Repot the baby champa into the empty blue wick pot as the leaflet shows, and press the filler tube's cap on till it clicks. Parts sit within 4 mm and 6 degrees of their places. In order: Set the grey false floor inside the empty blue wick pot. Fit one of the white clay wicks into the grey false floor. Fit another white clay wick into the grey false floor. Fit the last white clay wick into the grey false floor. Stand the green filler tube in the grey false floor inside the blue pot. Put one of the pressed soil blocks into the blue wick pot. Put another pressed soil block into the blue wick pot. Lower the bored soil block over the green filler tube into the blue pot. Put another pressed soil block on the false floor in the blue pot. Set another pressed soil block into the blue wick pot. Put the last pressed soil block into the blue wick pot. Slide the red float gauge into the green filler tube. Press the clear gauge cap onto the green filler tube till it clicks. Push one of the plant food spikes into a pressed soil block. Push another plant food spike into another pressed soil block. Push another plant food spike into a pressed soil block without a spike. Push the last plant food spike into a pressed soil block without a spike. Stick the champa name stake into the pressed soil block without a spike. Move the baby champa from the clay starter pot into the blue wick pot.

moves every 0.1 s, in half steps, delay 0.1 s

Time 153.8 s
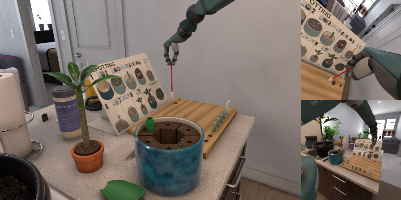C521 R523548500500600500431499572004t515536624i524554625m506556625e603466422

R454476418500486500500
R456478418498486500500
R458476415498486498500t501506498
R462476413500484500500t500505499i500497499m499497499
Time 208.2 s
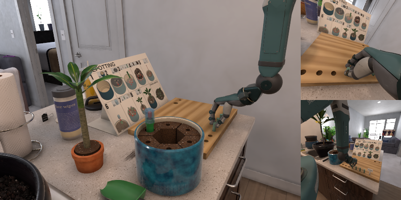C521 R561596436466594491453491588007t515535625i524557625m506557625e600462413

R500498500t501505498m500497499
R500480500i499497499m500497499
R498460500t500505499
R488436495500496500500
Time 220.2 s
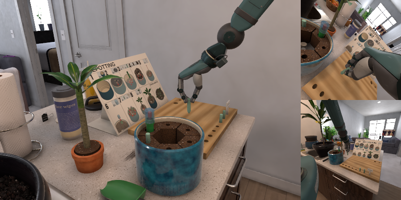C521 R531565422501600500408500540004t515536624i524555625m506553625e611445391

R435466420498480500500
R436476419500480502500m500499499
R445490425500482502500
R465514449498490500500
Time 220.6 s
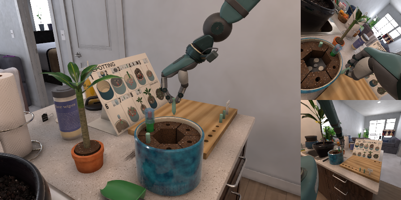C521 R516559406500600501403500525004t515536624i524556625m506553625e608446385

R486532477498496500500t501507498m500498500
R497526492i499495499
Ri499494498
Rt500508498m500497499
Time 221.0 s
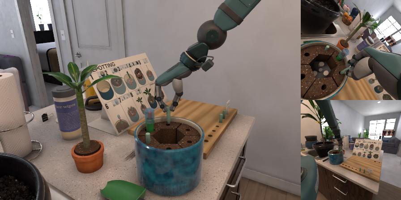C521 R513563401501600500403501522004t516536624i524556625m506553626e603449384

hold
R500500502500500502500t501506498i499495498m500498499
R500500502501500506500i499496499
R500500502501500510500t501504499i499497499m500499500
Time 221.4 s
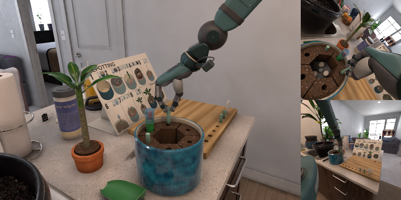C521 R513563401500600500403500522003t515536624i524555625m506553626e603449384

R500506502501500508500t500503499
R502516502501500506500
R500526500i499497499
R500532500t501504499
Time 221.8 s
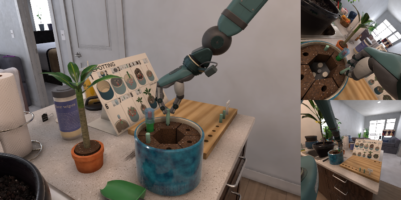C521 R513566401494600501403494523004t515535624i524555625m506553626e603449384

R502532500
R502526500
R502514500
R500504500
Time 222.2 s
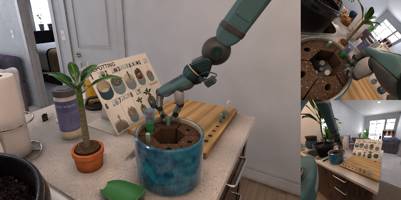C521 R513572401494600501403494523004t515535624i524555625m506553626e599452385

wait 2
Rt500502500i499498500
Rt500499500i500499500m500499500
Rt500498500i500502500m500502500
Rt500496500i500505500m500505500
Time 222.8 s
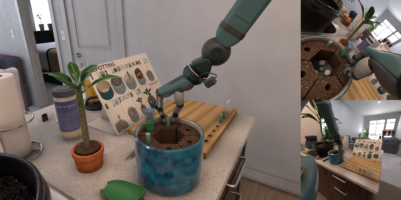C521 R513572401494600501403494523005t515535624i524556626m506553626e598452385

Rt500492500i501511500m500513500
Rt500494500i500509500m500512500
Rt500498500i500505500m500507500
Ri499501500
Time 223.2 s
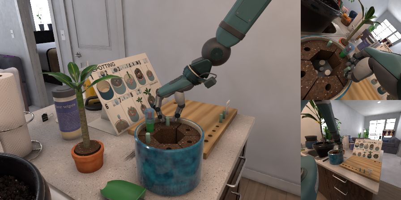C521 R513572401494600501403494523022t515528624i525565626m506564626e598452385

hold
hold
hold
hold
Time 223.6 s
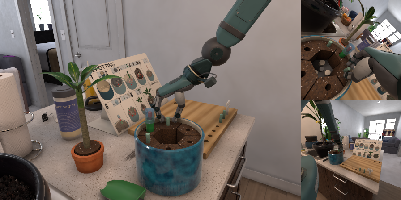C521 R513572401494600501403494523023t515528624i524566626m506566626e598452385

R502482502500500500500t500493500i500506500m500507500
R507466509500502500500
R524478538500508498500i500505500
R542500568500516498500
